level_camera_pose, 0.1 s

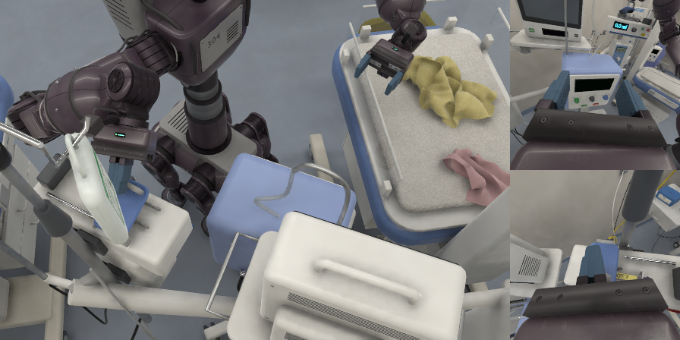R -225 719 358, -15 47 -87, -98 0 18, 0. L 300 893 741, -60 0 -80, -80 0 60, 75. Camera 1507, 1 88 48, 100 -1 0
R444680339485547413402500518000 L575723435440500420420500560075

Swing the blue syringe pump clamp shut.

R445683341485548413402500518000
